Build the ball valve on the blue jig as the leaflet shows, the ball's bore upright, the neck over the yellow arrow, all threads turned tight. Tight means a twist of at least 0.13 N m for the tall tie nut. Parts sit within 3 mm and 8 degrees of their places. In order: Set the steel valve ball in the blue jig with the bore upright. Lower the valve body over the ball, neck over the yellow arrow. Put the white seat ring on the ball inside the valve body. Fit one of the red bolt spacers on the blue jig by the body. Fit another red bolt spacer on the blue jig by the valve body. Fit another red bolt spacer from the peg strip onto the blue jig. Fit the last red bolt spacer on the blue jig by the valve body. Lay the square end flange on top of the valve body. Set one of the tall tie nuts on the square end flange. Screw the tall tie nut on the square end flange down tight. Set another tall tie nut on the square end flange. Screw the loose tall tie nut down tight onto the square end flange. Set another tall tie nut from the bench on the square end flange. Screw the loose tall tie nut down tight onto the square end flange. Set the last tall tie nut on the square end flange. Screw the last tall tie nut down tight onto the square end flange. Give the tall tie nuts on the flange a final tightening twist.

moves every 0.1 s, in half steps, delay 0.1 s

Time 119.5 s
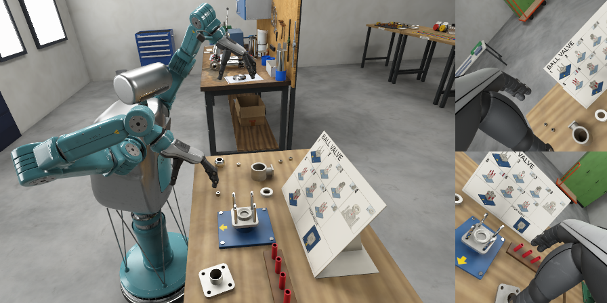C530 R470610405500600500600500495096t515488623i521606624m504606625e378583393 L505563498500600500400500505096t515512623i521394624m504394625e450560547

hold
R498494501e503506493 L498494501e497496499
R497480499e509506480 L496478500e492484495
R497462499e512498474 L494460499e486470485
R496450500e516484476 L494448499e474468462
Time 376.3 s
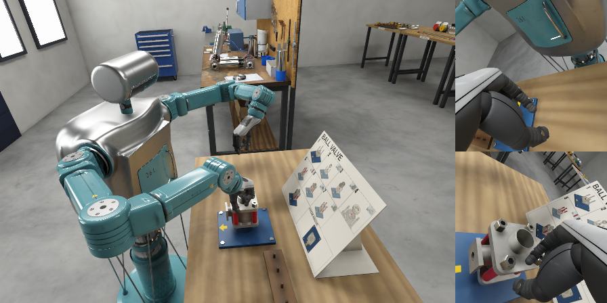C530 R505644418501600500567500575015t515524624i516566625m507544574e438592349 L508634489500600500574500567015t515474624i515432626m506456574e495597562

R535502492
R522500473
R511500464
R488500456
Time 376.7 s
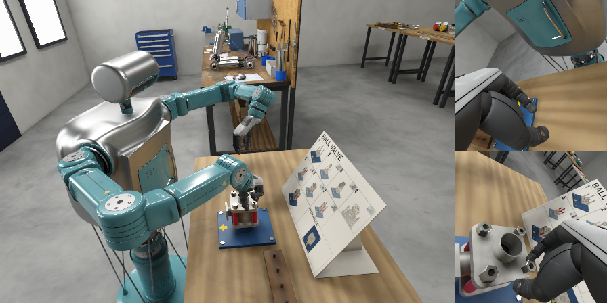C530 R512645419500600500566500575018t515525624i515572626m507544574e443594353 L508634489500600500574500567015t515474624i515432626m506456574e495597562

R467498455i500492499e460492469
R451498489i501489499
R451498532i502486499
R492502554i501497500
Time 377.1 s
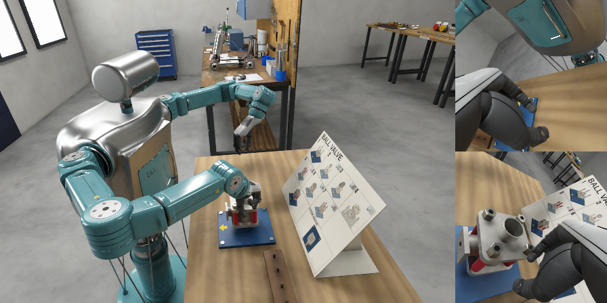C530 R507644413501600500567499574017t515525624i515570625m507544574e437593348 L509634488500600500574500567015t515474624i515432626m506456574e495597562

R533504553i500501500
R552502529
R547498504i500502500
R527498493
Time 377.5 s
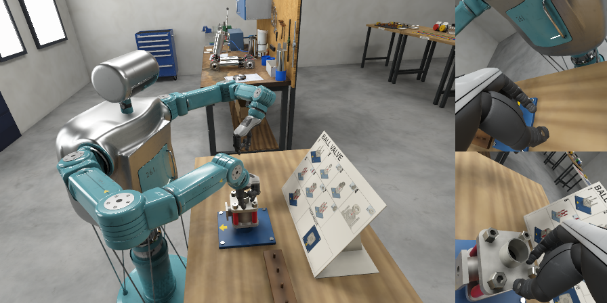C530 R511645422500600500567500575016t515525624i515568625m507544574e444593354 L509634489500600500574500567015t515474624i515432626m506456574e495597562

hold
R502500499
hold
hold
R502500499500464500500e510526507
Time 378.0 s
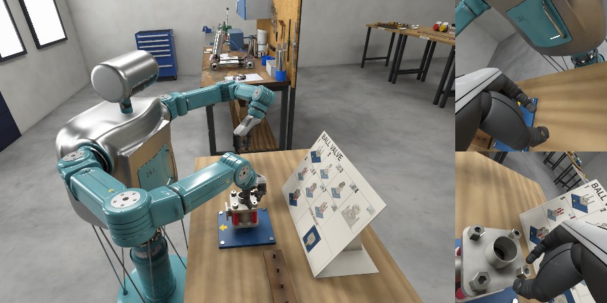C530 R514645421500600500567500575016t515525624i515569625m507544574e445593355 L508634489500600500574500567015t515474624i515432626m506456574e495597562

R502500499498426501500t500501500
R500502500498406501500t500504500i500496500
R500500500500400500500
R499500502502426499500t500504500
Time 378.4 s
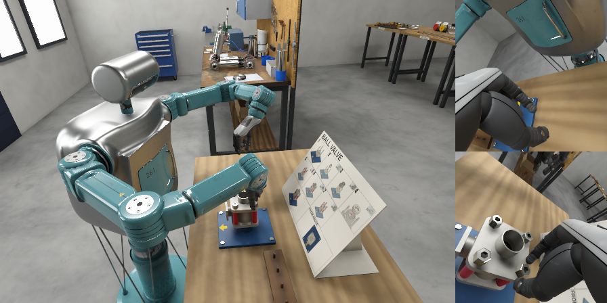C530 R514645421500600499521501598013t515527624i515567625m507544574e450600360 L509634488500600500574500567015t515474624i515432626m506456574e495597562

R499500502500466500500t500504500i500496500
L500500500
R500502500500498500500t500498500i500496500
Rt500504499i500496499
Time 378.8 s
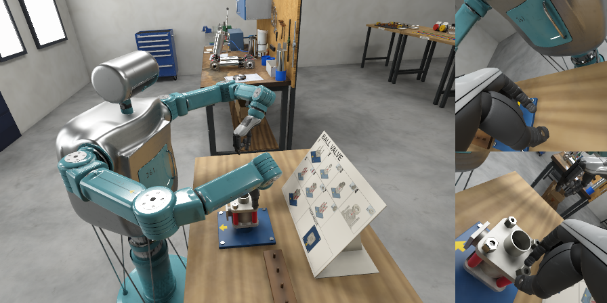C530 R514645421500600500496500600008t515530624i516563625m507544574e455602367 L509634488500600500574500567015t515474624i515432626m506456574e495597562

Rt501515495i502487495m500500497
Rt503528490i504477490
Rt504532487i506473487m500500497
R500498500500502500500i505474487m500500497
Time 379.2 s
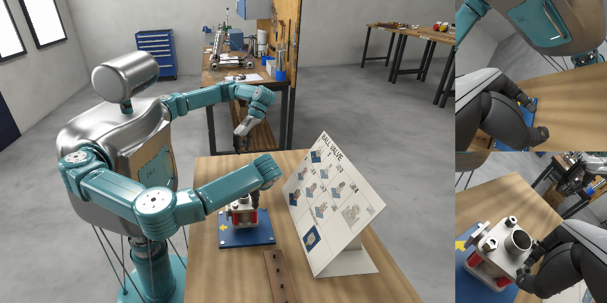C530 R514645421500600500496500600003t515533624i516559624m507544571e455602367 L509634489500600500574500567015t515474624i515432626m506456574e495597562

R500498500500520500500i505474487m500500497
R500500500500542500500m500500497
R500500500500556500500t505530486m500500497
R500500500500558500500t506525489i503478490m500500497e469482463
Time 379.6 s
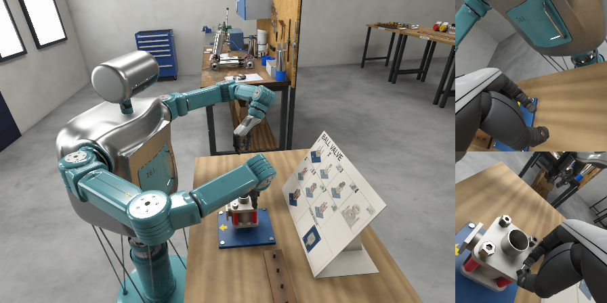C530 R514645421500600500510500599003t513533624i517559624m507544568e453602363 L509634489500600500574500567015t515474624i515432626m506456574e495597562

R502498499500558500500t507518494i501485494m500500497
R502498499500558500500t508514496i500489496m500500497
R502498499502540499500t509518494i501485494m500500497
R502500499502518499500t510522492i503482493m500501498
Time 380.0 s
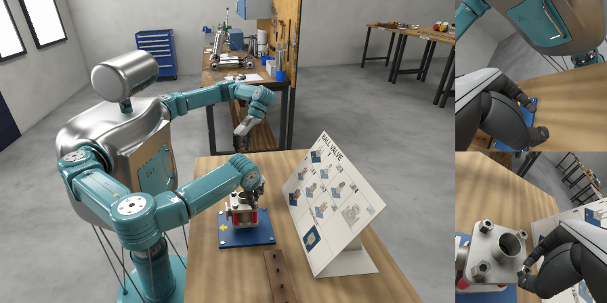C530 R514645421500600500553500585004t511532624i516559624m507544564e447598357 L508634489500600500574500567015t515474624i515432626m506456574e494597562

Rt510526490i503479491
Rt511528488i503476489
Rt511531486i502474487
Rt507519493i501483493
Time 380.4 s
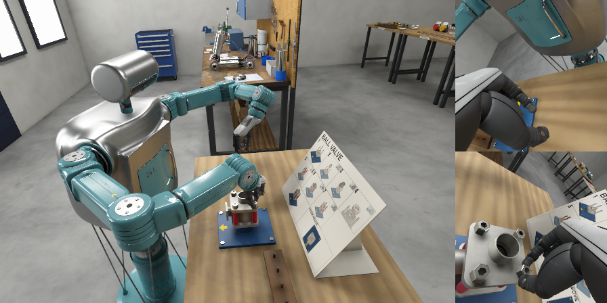C530 R514645421500600501557500582004t511533623i517559624m507545563e446598356 L509634489500600500574500567015t515474624i515432626m506456574e495597562

Rt501504499i501497499
Rt500499500i501501500
Rt500499500i501501500
Rt501498500i501502500
Rt501498500i501502500
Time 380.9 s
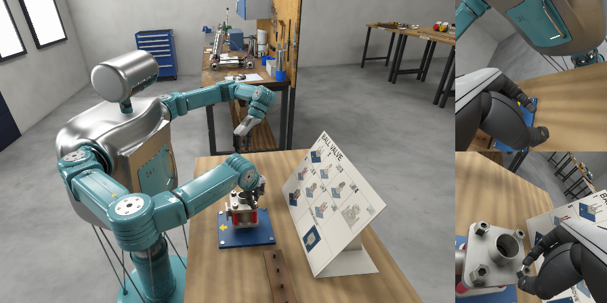C530 R514645421500600501557500582006t510531624i518560624m507545563e446598356 L509634489500600500574500567015t515474624i515432626m506456574e494597562

Rt501496500i501504500
Rt500497500i500503500
Rt501497500i498502500m500499504
Rt503498501i497503501m500499506
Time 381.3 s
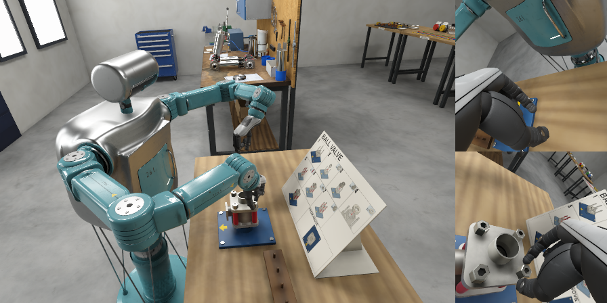C530 R514645421500600500557500582012t511527624i520564624m507545563e446598356 L509634489500600500574500567015t515474624i515432626m506456574e494597562

R500492500i497503501m500500506
R500474500i498503501m500500506
R496462499498506501500t501499500i498502500m500500506
R487466499498522501500
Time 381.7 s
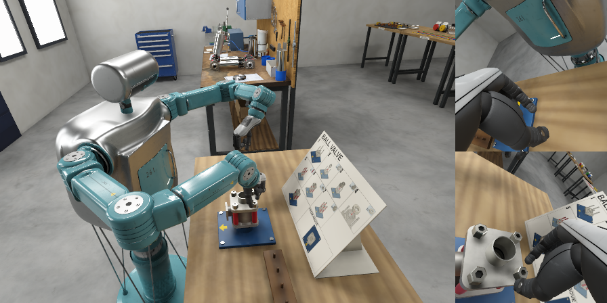C530 R514643421500600500557500582015t514525625i516567625m507544570e446597356 L509634489500600500574500567015t515474624i515432626m506456574e494597562

R475476499500540500500t501500500e476460482
R460484497499558498500t501500500
R449492495500570500500
R445500497502574499500
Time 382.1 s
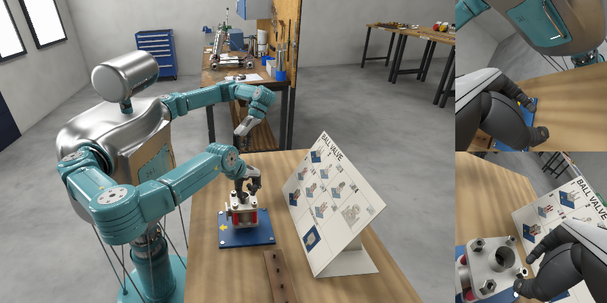C530 R508637421501600499581500559016t515525624i515568625m507544574e442589352 L509634489500600500574500567015t515474624i515432626m506456574e495597562

R454506498502568499500
R468510498502552499500
R483512499501532502500
R494506500501514502500
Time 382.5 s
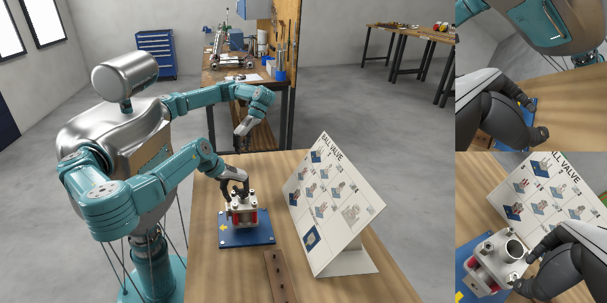C530 R499638420501600500598499520016t515525624i515568625m507544574e439585351 L509634489500600500574500567015t515474624i515432626m506456574e495597562

hold
hold
R499512502500502500500
R499524502500504500500
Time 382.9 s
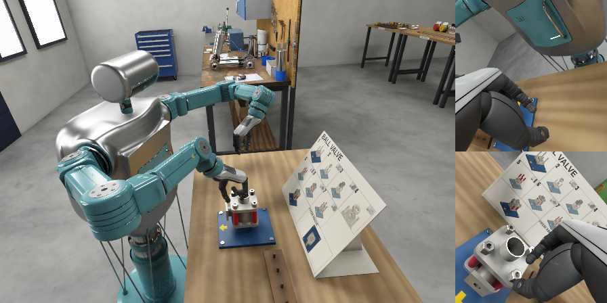C530 R499639420500600500599500516016t515525624i515568625m507544574e439585351 L509634489500600500574500567015t515474624i515432626m506456574e495597562

R498530501
R500526500
R500516500
hold
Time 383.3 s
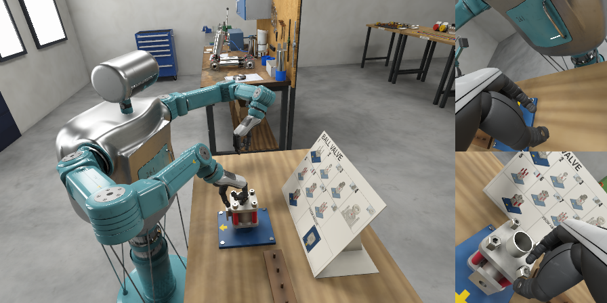C530 R498644421500600500599500515016t515525624i515568625m507544574e440588351 L509634489500600500574500567015t515474624i515432626m506456574e495597562

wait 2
Rt500505500i500495500
hold
Rt500505500i500495500
hold
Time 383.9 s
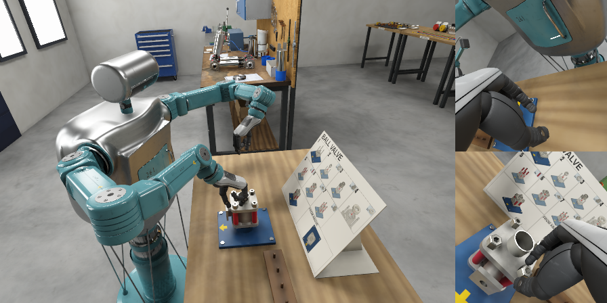C530 R498645421500600500599500515011t515528624i515565625m507544574e440588351 L509634489500600500574500567015t515474624i515432626m506456574e495597562

Rt500508498i501492498m499500499
Rt500502500i500498500m499500501
Rt501506499i501495499m500499500
Rt501514496i502487496m500500497
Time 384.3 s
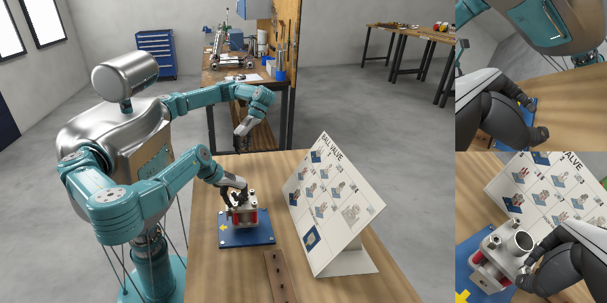C530 R498645421500600500599500515006t515531624i515562625m506544574e440588351 L509634489500600500574500567015t515474624i515432626m506456574e495597562

Rt502520493i503481493m500500497
Rt502516494i503485494m500500497
Rt501514496i502486496m500500497
R500502500t502512496i502488496m500500497
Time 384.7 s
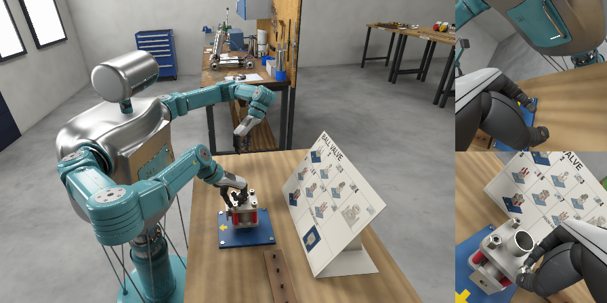C530 R498645420500600500599500515003t515533624i516560625m506544571e440588351 L509634489500600500574500567015t515474624i515432626m506456574e495597562

Rt502520493i503481493m500500497
Rt504531486i506471485m500500497
R500502500501514502500t504531486i505470485m500500497
R500502500501538502500t504532486i505470485m500500497e523488525
R500500500500556500500m500500497
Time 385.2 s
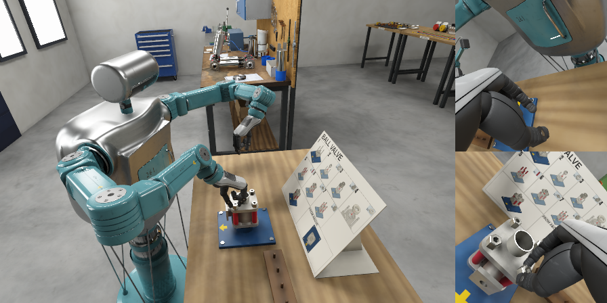C530 R498645420500600500599500511003t515534624i516559625m506544566e441588352 L509634489500600500574500567015t515474624i515432626m506456574e495597562

R500500500498562501500m500501498
R500502500500564500500
R500502500500564500500
R500500500500550500500
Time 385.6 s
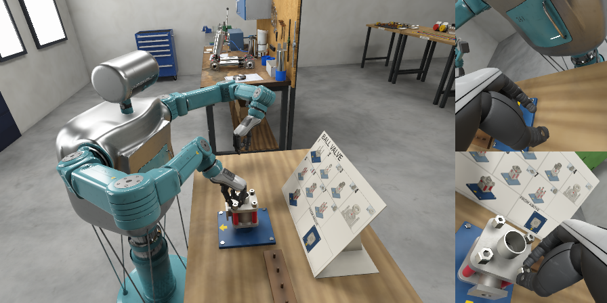C530 R498645420500600500595500469003t515534624i516559625m506545563e449586360 L509634489500600500574500567015t515474624i515432626m506456574e495597562

R498502501498524501500e514492521
hold
R498500501500500500500
hold
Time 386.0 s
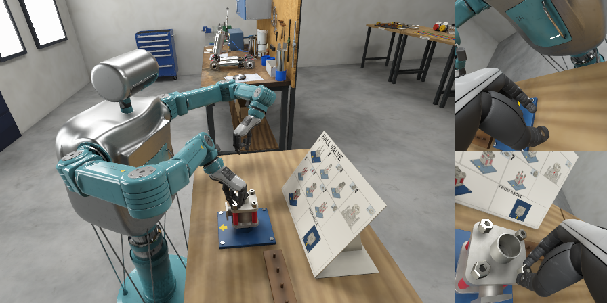C530 R498645420500600500585500448003t515534624i516560625m506545563e453585365 L509634489500600500574500567015t515474624i515432626m506456574e494596562

hold
hold
R500502500500524500500
R500502500500546500500
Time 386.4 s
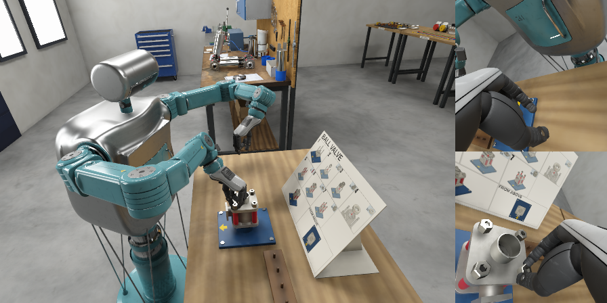C530 R498645420500600500584500446003t515534624i516560625m506545563e453585365 L509634489500600500574500567015t515474624i515432626m506456574e494597562

R500502500501556502500t505531485m500500499e525482547
R498502501501556502500e521460554
R498500501500558500500e518466551
R498500501500554500500e517480547
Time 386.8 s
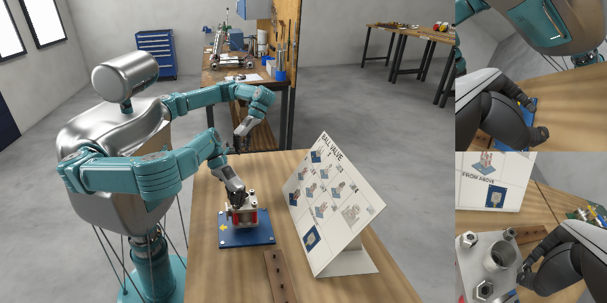C530 R498645420500600500561500420003t515535624i516560625m506545563e457582374 L509634489500600500574500567015t515474624i515432626m506456574e495597562

R498500501500534500500
hold
hold
Rt507531486
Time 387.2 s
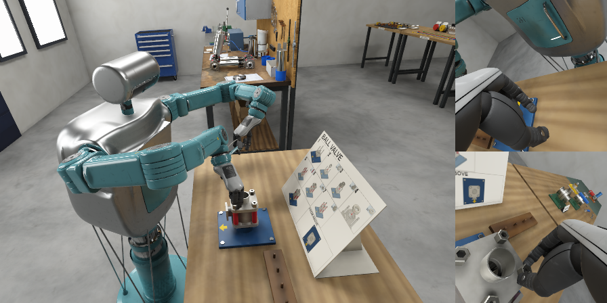C530 R499645421500600500538500408003t514535624i517560625m506545563e459579380 L509634489500600500574500567015t515474624i515432626m506456574e495598562

hold
R498502499501510502500
R498502499501528502500e506486523
R498500501500532500500e504478530
R498500501500518500500
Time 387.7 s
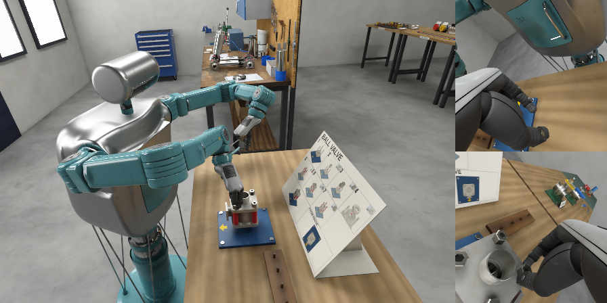C530 R499645420500600500530500404003t514534624i517560625m506545563e460578382 L509634489500600500574500567015t515474624i515432626m506456574e495597562

Rt508531485
hold
R498500501500500500500
R498500501500504500500
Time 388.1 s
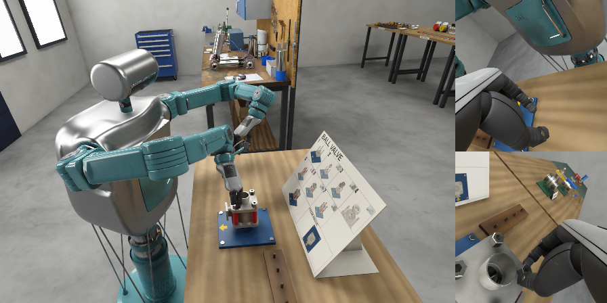C530 R499645420500600500522500402003t513534624i517560625m506545563e460577385 L509634489500600500574500567015t515474624i515432626m506456574e494596562

R498502499500522500500t510531486e504496513 Le502500499
R498502499501536502500e503486524
R498500501501528502500
R498500501500512500500
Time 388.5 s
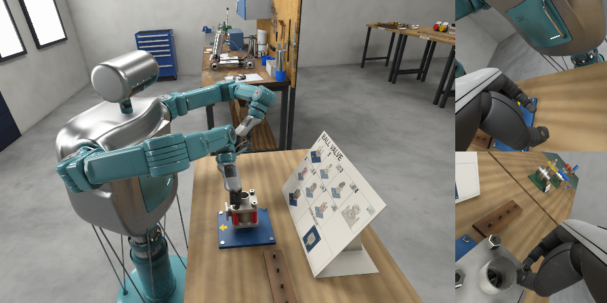C530 R499645420500600500508500400003t514534624i517560625m506545562e461575388 L509634489500600500574500567015t515474624i515432626m506456574e495597562

hold
hold
hold
Rt505517494i501484494
Rt500499500i500499500
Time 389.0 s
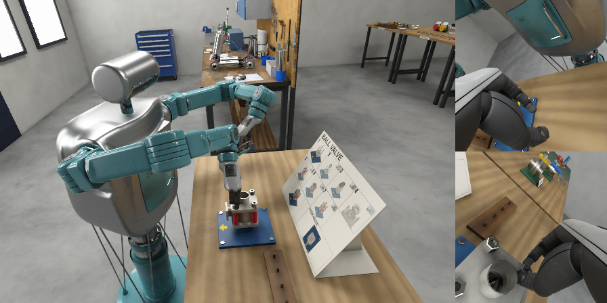C530 R499645420500600499503499400003t514534624i517560625m506545562e461575389 L509634489500600500574500567015t515474624i515432626m506456574e495597562

Ri500501500
Rt500499500i500501500
Rt501499500i500502500
Rt500498500i500502500
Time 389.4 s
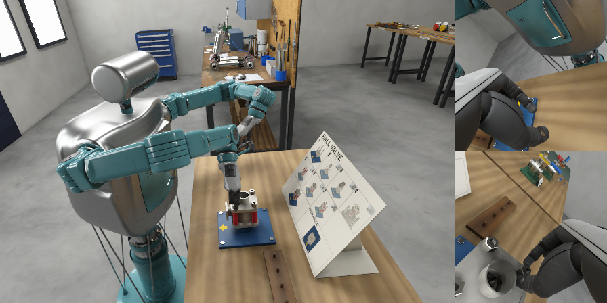C530 R498645420500600499503499400007t514531624i517563626m506545562e461575389 L509634489500600500574500567015t515474624i515432626m506456574e495597562

Rt501492500i500507500m500499504
Rt501494500i499507499m500499506
Ri499504500m500500507
Ri498500500m500500506
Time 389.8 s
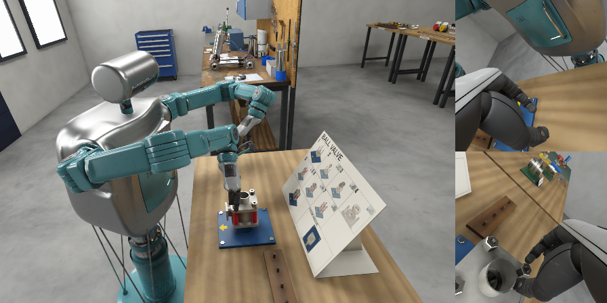C530 R498645420500600500503500400015t515526624i517568626m506544566e461575389 L509634489500600500574500567015t515474624i515432626m506456574e495597562

R500490500m500500505
R500472500m500499503e492478502
R500464500500492500500m500500502e485464500
R502472499500474500500m500500502e486470494
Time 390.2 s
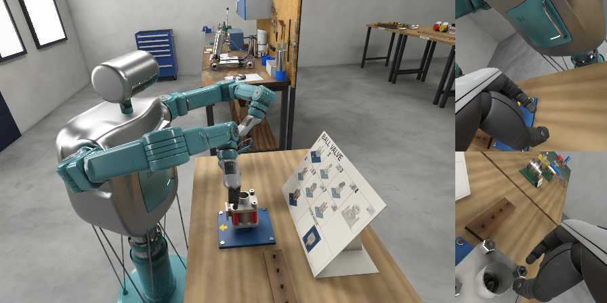C530 R498641420500600500503500400016t515525624i515569626m506543573e460573389 L509634489500600500574500567015t515474624i515432626m506456574e494597562

R506484500500454500500e483480478
R513490501502436499500e480484466
R515492500500426500500e478488456
R515494500500422500500e474490451
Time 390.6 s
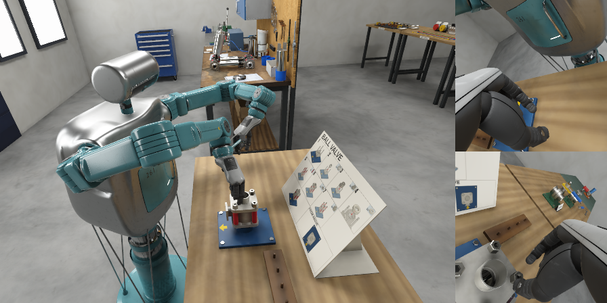C530 R500638421500600500540500408016t515525624i515569626m507543574e457568385 L509634489500600500574500567015t515474624i515432626m506456574e495597562

R515496500500422500500
R516498500500422500500
R517498501500422500500
R515498502501420502500e466514439
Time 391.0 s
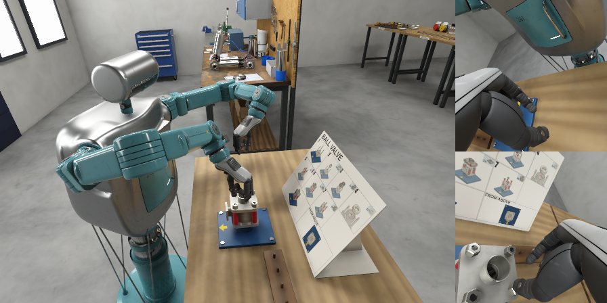C530 R503637421500600500579500439016t515525624i515569626m507543574e451567374 L509634489500600500574500567015t515474624i515432626m506456574e494597562

R515498500502420501500e463514442
R516500500502422499500
R516502500500422500500
R517500501500420500500
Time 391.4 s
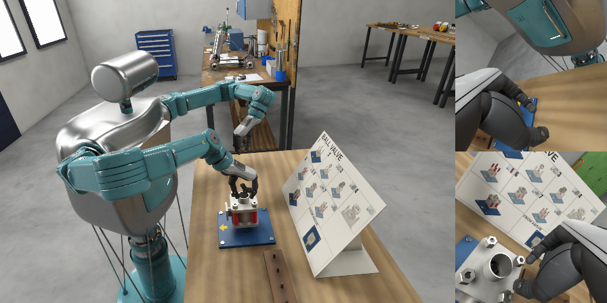C530 R507637421500600500600500499016t515525624i515569626m507543574e444571362 L509634489500600500574500567015t515474624i515432626m506456574e494597562

R517500501502420499500
R516502500502420499500
R516504500500420500500
R517504502499420498500
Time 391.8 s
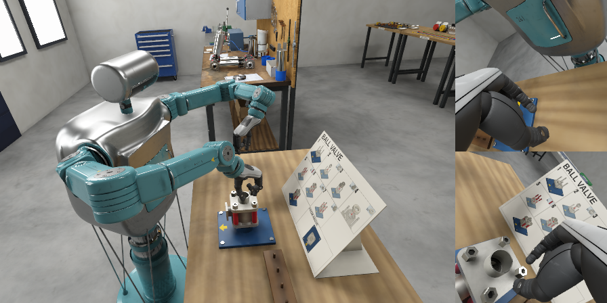C530 R510637421499600500588501548016t515525624i515569626m507543574e441578355 L508634489500600500574500567015t515474624i515432626m506456574e494596562

R515504502499422498500
R513506501500424500500
R511508501500434500500e533534528
R507508502500452500500
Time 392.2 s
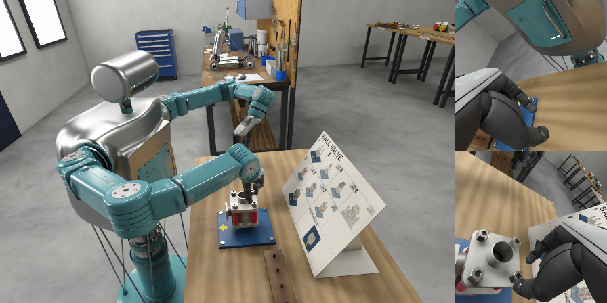C530 R513638421499600500543500590016t515525624i515569626m507543574e446589357 L509634489500600500574500567015t515474624i515432626m506456574e494596562

R502504501499472498500
R500502500499488498500
hold
hold
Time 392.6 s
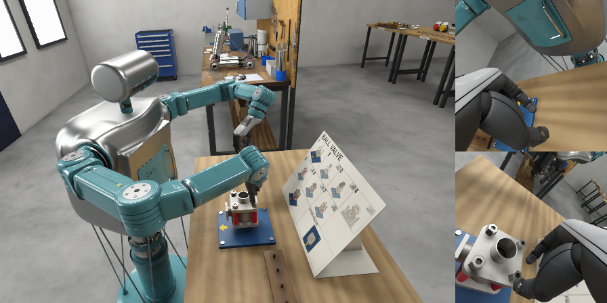C530 R514639421500600500526500597016t515525624i515569626m507543574e450593360 L509634489500600500574500567015t515474624i515432626m506456574e494596562

hold
R500512500500502500500
R499524498500506500500
R499530498
R499524498
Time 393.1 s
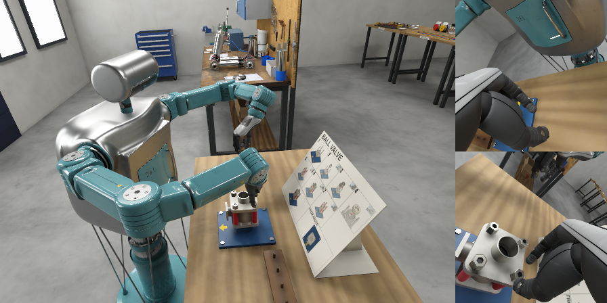C530 R514641421500600500528500596016t515525624i515569626m507543574e450594360 L509634489500600500574500567015t515474624i515432626m506456574e494596562

R500514500
hold
R500502500
hold
